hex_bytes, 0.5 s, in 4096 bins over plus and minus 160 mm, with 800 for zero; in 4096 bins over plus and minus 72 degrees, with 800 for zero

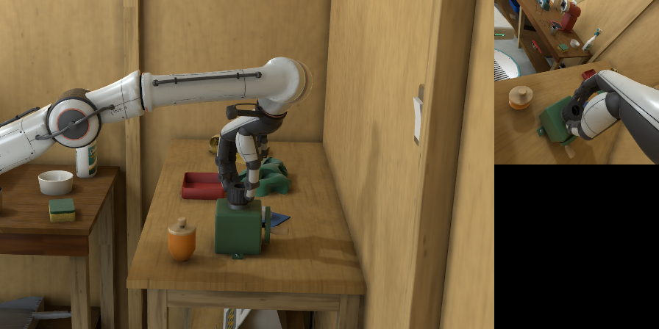R 2 587 1678, 1 100 0, -50 0 86, 49, tips 19 31 176, 33 101 178, 9 102 178, -15 61 79, -31 60 72. Camera 726, 1 30 95, 100 -3 0

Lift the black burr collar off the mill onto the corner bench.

801A076B780180A914BF4800800800800800800800800800800800800800800800
